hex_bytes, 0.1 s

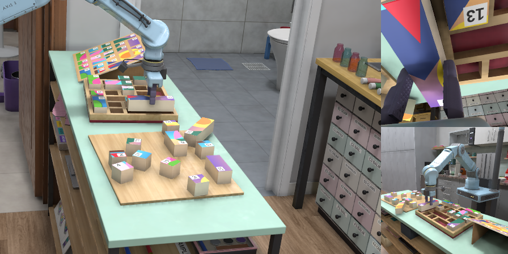R -59 689 1876, 0 100 0, -21 -1 98, 39. Base. Camera 763, 4 39 92, 100 -10 0

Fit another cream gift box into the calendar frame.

7FB8068038008008008B7800800800
